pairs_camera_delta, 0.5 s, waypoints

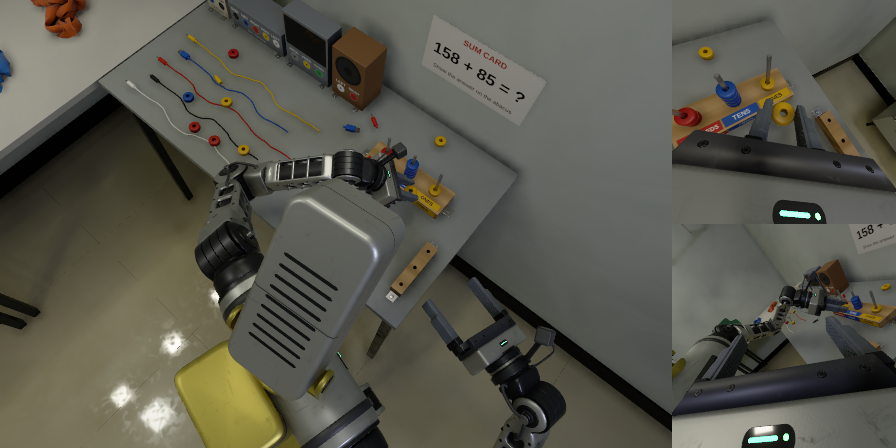R 202 124 790, -53 -75 40, 78 -23 58, 110. L 176 -80 1086, 72 18 67, 15 90 -40, 31. Base. Camera 1092, 1 -40 -92

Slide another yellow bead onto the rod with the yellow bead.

R: position x=+0 y=+0 z=+0 rotation rx=+0.0 ry=+0.0 rz=+0.0 | L: position x=+74 y=-46 z=+3 rotation rx=+0.4 ry=-4.6 rz=-11.3 grip=-30 | base forward=+0 left=+0 turn_left=+0.0
